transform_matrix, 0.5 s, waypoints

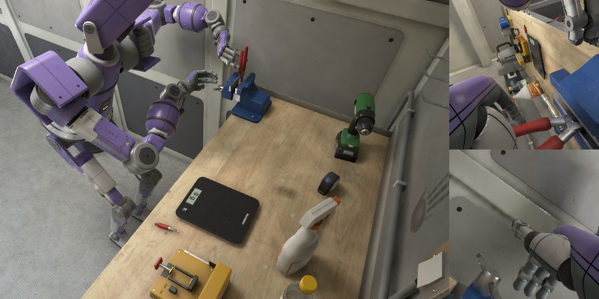R 312 356 967, 75 66 -4, -66 75 -5, 0, tips 64 96 79, 21 52 124, 4 54 125, -12 54 121. L 409 382 1075, 94 -1 -33, 1 100 1, 29, tips 16 -17 124, 15 -77 125, 7 -45 63, -10 -43 55. Camera 808 -608 1693, -28 63 -72, 89 46 6
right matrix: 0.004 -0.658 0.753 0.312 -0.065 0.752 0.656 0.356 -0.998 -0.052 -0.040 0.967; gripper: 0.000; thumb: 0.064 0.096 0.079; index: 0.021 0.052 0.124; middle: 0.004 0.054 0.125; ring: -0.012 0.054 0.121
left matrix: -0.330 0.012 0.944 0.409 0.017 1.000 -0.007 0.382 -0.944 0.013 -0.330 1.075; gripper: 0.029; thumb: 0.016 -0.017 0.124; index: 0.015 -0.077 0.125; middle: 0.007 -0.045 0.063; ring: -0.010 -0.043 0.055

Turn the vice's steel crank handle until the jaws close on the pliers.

right matrix: 0.004 -0.657 0.754 0.342 -0.069 0.752 0.656 0.364 -0.998 -0.054 -0.042 0.967; thumb: 0.065 0.096 0.079; index: 0.021 0.054 0.125; ring: -0.012 0.053 0.120
left matrix: -0.332 0.012 0.943 0.409 0.018 1.000 -0.006 0.381 -0.943 0.015 -0.332 1.049; gripper: 0.014; thumb: 0.017 -0.043 0.118; index: 0.018 -0.052 0.119; middle: 0.007 -0.045 0.062
